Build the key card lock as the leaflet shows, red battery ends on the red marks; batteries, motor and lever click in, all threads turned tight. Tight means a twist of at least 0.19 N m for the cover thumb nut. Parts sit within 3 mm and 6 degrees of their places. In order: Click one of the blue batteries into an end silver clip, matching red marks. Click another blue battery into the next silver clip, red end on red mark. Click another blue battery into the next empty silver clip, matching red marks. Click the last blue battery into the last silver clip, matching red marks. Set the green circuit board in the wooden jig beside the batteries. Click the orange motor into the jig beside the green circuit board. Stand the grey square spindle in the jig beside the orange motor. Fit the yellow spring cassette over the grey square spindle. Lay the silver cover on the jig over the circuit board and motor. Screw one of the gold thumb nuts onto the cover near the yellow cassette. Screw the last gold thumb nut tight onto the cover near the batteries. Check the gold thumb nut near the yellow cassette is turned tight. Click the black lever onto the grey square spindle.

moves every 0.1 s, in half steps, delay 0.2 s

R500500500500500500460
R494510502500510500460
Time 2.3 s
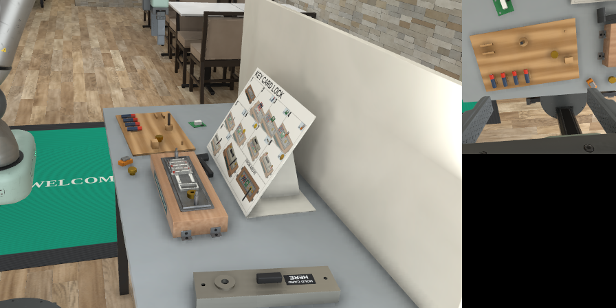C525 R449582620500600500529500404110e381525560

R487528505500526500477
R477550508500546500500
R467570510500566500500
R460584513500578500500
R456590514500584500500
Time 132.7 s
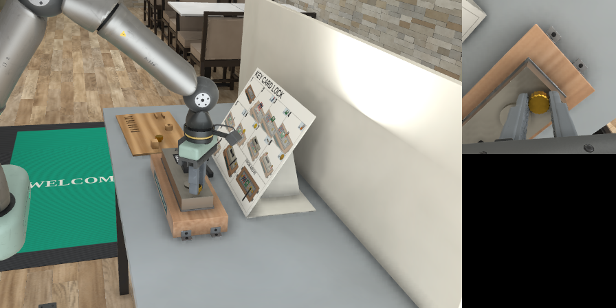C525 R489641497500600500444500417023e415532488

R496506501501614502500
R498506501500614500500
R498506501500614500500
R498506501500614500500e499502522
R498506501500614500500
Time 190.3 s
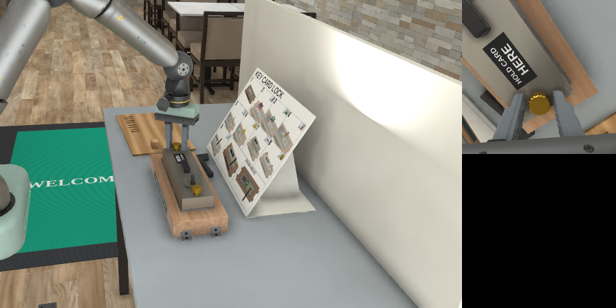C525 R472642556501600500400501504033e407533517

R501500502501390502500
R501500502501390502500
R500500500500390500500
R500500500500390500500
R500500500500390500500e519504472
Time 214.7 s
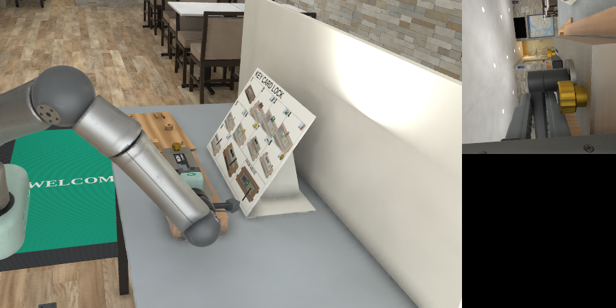C525 R479634507474498597500600502015e436568440

R500506500
hold
hold
R500500500500500500500
hold
hold
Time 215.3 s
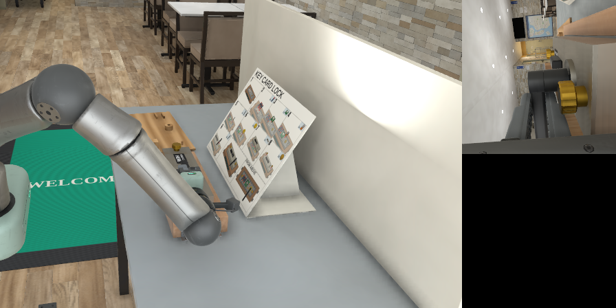C525 R479634507474499597500600501015e435567441

hold
R500500500500500500512
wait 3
R502502493
R507504474498500501500
R514498450
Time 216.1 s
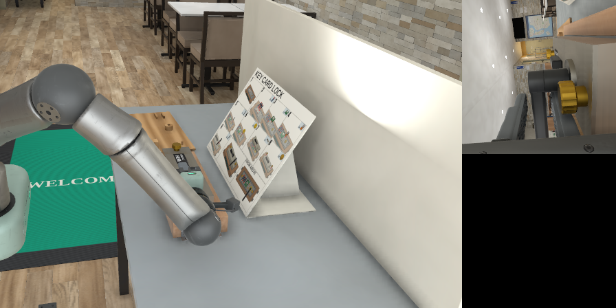C525 R479634507474499597500600501027e435567440

R519480429
R519456425
R514428444
R506418470
R503434486
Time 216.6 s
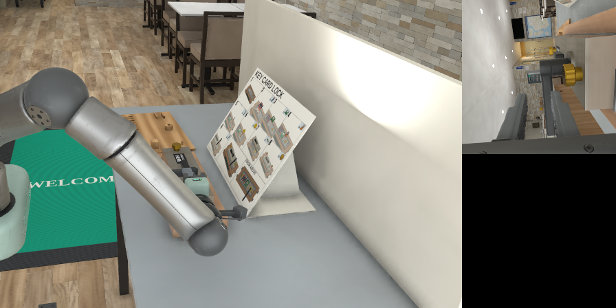C525 R484627491474500597499600500027e431565437

R503460490
R502484495
R500496500
hold
hold
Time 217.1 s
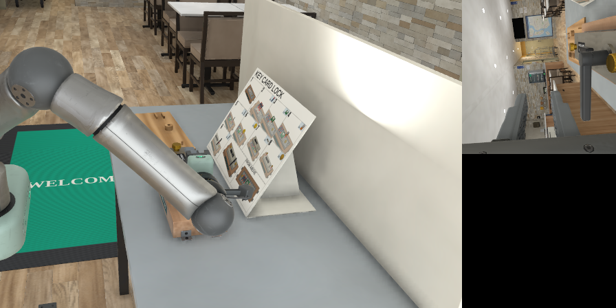C525 R485615488474500597500600500027e428560437

hold
hold
hold
hold
hold
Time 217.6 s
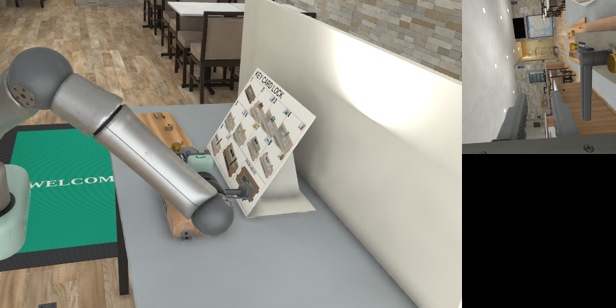C525 R484615488474500597499600500027e428560437

hold
hold
hold
hold
hold
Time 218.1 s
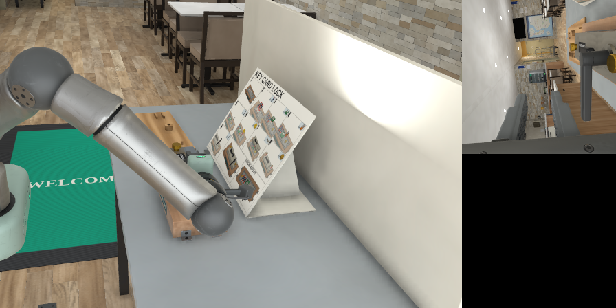C525 R484615488474500597499600500027e428560437

done
